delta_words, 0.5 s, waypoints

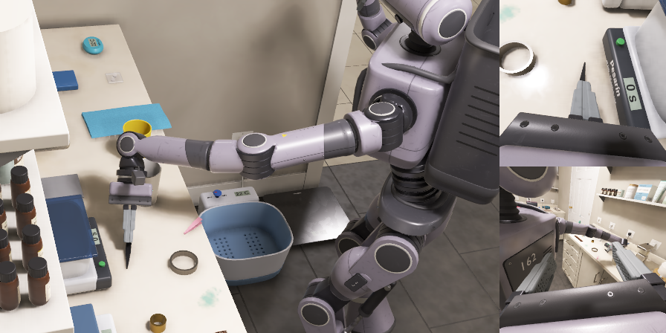R 361 983 1950, -26 7 -96, -92 -33 22, 94. L -119 1340 1359, 4 73 -68, -100 -1 -7, 0. Camera 1374, 7 63 77, 99 -12 0

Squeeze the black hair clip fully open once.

R right 4 down 1 away 2 tipaway 0 L left 1 down 22 away 2 tipaway 0
